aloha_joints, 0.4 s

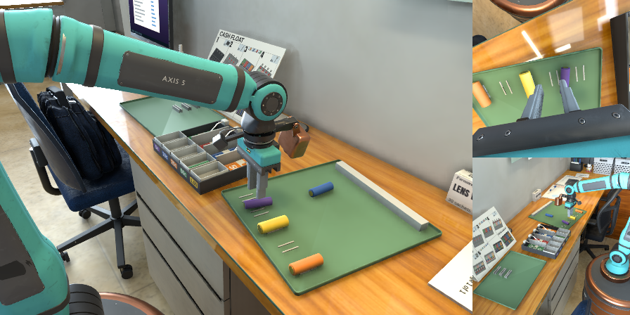R joints -4 -12 123 1 69 0, 506 33 84, 0 1 -100, -7 100 1, 30. Camera 198 -577 561, 34 80 -50, 92 -39 0
[-0.066, -0.218, 2.150, 0.015, 1.208, -0.008, 0.27]

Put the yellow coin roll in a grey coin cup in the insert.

[0.052, -0.175, 2.166, -0.006, 1.149, -0.093, 0.36]
